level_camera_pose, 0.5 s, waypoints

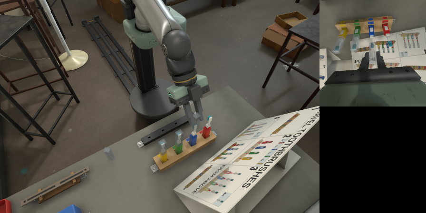R 81 506 351, 25 87 -44, 87 0 50, 21. Camera 688, -4 78 62, 100 6 0
R520626338525587456587500550021

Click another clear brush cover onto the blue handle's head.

R520638338525586456587500550000
